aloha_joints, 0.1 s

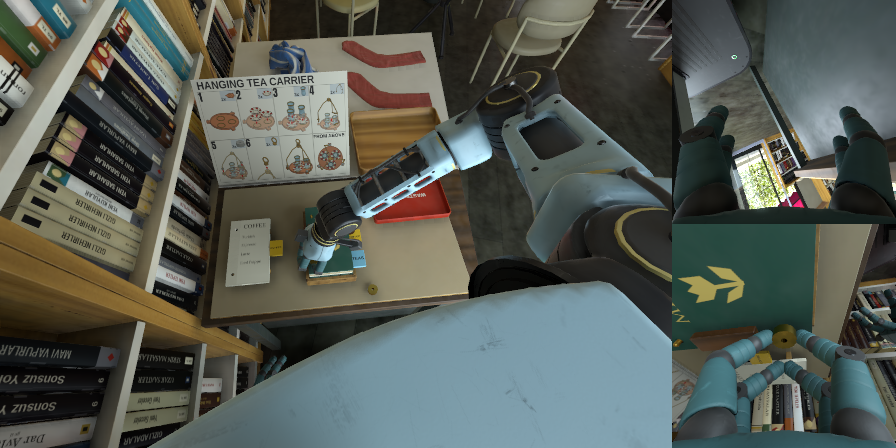R joints 75 42 -121 109 52 -39 -65, 389 -97 879, 17 29 -94, -87 49 -1, 20, tips 19 -18 131, 19 18 131, -19 6 127, -19 -6 127. L joints -21 -1 4 52 -103 49 -86, 184 86 649, 24 -71 -66, 88 -12 46, 112, tips 19 66 131, 19 -66 131, -19 -66 131, -19 66 131. Torso joints 846. Base. Head -27 60. Camera 111 -31 1529, 44 -23 -87, -46 -89 0
[-0.372, -0.020, 0.066, 0.914, -1.799, 0.847, -1.496, 1.00, 0.019, 0.066, 0.131, 0.019, -0.066, 0.131, -0.019, -0.066, 0.131, -0.019, 0.066, 0.131, 1.310, 0.725, -2.110, 1.906, 0.904, -0.680, -1.130, 0.18, 0.019, -0.018, 0.131, 0.019, 0.018, 0.131, -0.019, 0.006, 0.127, -0.019, -0.006, 0.127, 0.846, 0.000, 0.000, 0.000, -0.475, 1.051]

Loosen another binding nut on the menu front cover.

[-0.372, -0.021, 0.066, 0.914, -1.799, 0.846, -1.497, 1.00, 0.019, 0.066, 0.131, 0.019, -0.066, 0.131, -0.019, -0.066, 0.131, -0.019, 0.066, 0.131, 1.429, 0.646, -2.217, 1.776, 1.494, -0.593, -2.188, 0.04, 0.019, -0.005, 0.127, 0.019, -0.001, 0.123, -0.019, 0.001, 0.124, -0.019, 0.000, 0.125, 0.847, 0.000, 0.000, 0.000, -0.474, 1.049]
